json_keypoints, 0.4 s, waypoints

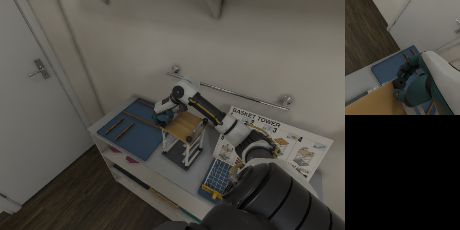R 457 -384 255, 0 -1 -100, 73 68 -1, 25, tips 15 27 124, 24 67 125, 6 67 125, -10 41 61, -21 39 55. Base. Head -43 43. Camera 51 -63 786, 53 -50 -68, -68 -73 0
{"arm": {"points": [456.5, -382.4, 374.8, 440.3, -398.9, 254.9, 472.9, -368.3, 254.6], "thumb": [14.6, 27.2, 124.3], "index": [23.9, 67.3, 125.2], "middle": [6.3, 66.7, 124.9], "ring": [-9.8, 40.5, 61.4], "little": [-21.3, 38.8, 55.3]}, "base": [0.0, 0.0, 0.000], "head": [-0.751, 0.750]}

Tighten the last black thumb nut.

{"arm": {"points": [458.0, -382.9, 374.9, 453.3, -395.1, 254.9, 462.9, -371.7, 254.8], "thumb": [15.8, 35.6, 122.6], "index": [23.0, 62.3, 124.4], "middle": [6.2, 62.3, 124.1], "ring": [-9.8, 40.0, 65.1], "little": [-21.2, 39.5, 58.6]}, "base": [-0.2, 0.0, 0.000], "head": [-0.749, 0.748]}
